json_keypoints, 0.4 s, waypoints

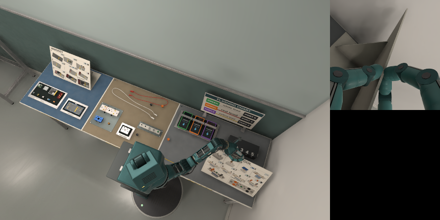R 533 363 262, 86 -24 -45, -1 -89 46, 0, tips 0 -11 149, 5 3 146, -5 3 147. Base. Camera 221 -121 1848, -18 36 -91, 92 39 -3
{"arm": {"points": [429.6, 391.3, 315.9, 533.2, 371.6, 257.6, 533.0, 353.9, 266.8], "thumb": [0.0, -11.5, 148.6], "index": [5.1, 2.9, 146.1], "middle": [-5.3, 3.1, 146.5]}, "base": [0.0, 0.0, 0.000]}

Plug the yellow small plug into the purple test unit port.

{"arm": {"points": [430.9, 392.5, 314.9, 534.4, 381.9, 251.9, 534.3, 346.4, 270.3], "thumb": [0.0, 11.8, 133.3], "index": [-18.8, -11.0, 125.7], "middle": [19.4, -10.8, 124.3]}}
